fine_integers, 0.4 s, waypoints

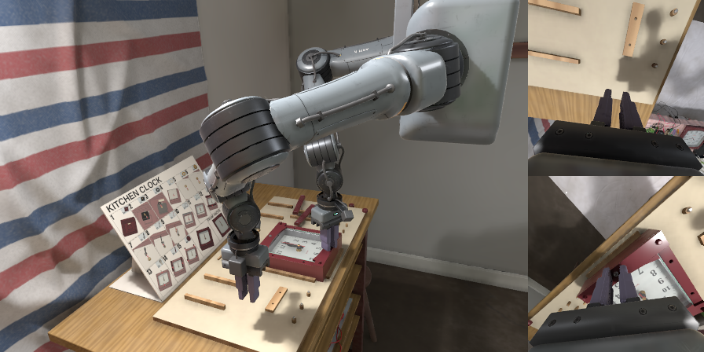R 271 3 79, 0 0 -100, 52 86 0, 16. L 367 320 115, 0 0 -100, -100 1 0, 18. Base. Camera -9 960 697, 41 -83 -37, -90 -42 -6
27146,282,7900,8421,30246,-41,1613,36684,32045,11491,22084,-22333,-65,1798,0,0,0

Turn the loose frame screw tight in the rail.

27112,273,7912,3883,31211,-66,14,36688,32035,11520,22085,-22331,-60,1799,2,1,0
